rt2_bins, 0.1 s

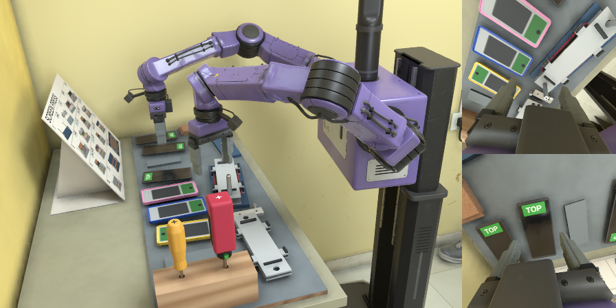R 622 -257 73, 0 0 -100, -2 100 0, 76. L 477 104 134, 0 0 -100, -87 -49 0, 81. Base. Camera 514 1118 662, -7 -89 -45, -99 11 -6

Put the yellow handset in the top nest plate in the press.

0 128 128 128 128 128 128 49 136 140 127 128 128 155 34 128 128 128
